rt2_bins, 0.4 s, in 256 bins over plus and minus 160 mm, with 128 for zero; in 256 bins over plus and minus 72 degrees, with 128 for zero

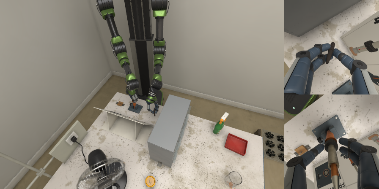R 539 42 916, 3 6 -100, 63 78 6, 33, tips 0 -26 145, 12 24 146, -12 25 146. L 624 238 884, 40 21 -89, 62 -78 9, 0, tips 0 9 146, 12 -11 147, -12 -3 144. Base. Camera 1327 387 1915, -64 -21 -74, -20 97 -10

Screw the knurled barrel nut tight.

0 129 128 128 126 128 213 189 128 128 128 128 128 128 128 128 128 128 128 128 128 128 128 255 128 128 128 128 128 128 128 128 128 128 128 128
